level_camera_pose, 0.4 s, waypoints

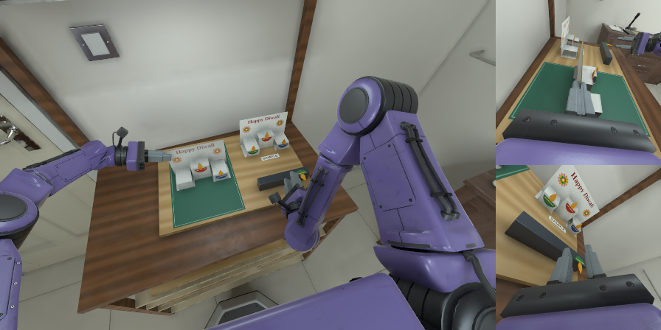R 148 557 387, 3 21 98, 43 -89 17, 26. L -286 533 467, 90 34 27, 29 0 -96, 0. Base. Head -15 51. Camera 665, 0 78 63, 100 0 0
R537639347503521598543411517026 L429633367590534527529500404000 B500500500 E500500

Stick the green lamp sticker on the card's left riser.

R550647345505513599496401513026
